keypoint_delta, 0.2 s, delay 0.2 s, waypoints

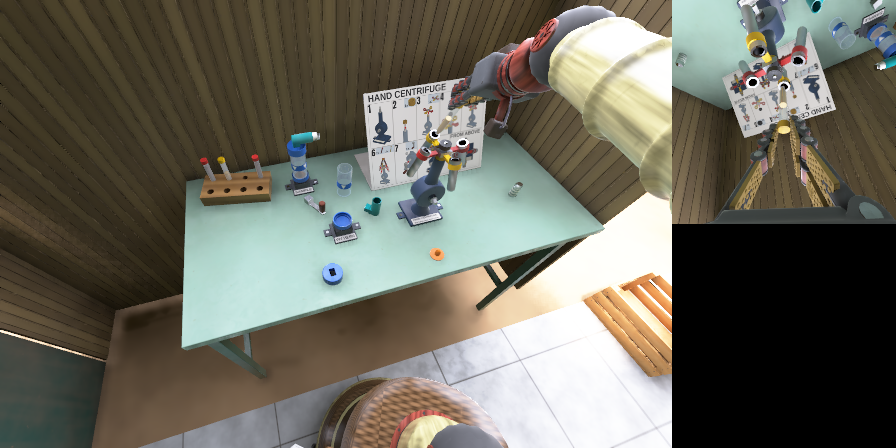R 271 331 568, -2 66 75, -99 -14 9, 19. Base. Camera 714, 0 81 59, 100 0 0

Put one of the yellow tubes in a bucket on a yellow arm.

R496509505496501499505502499 B500500500
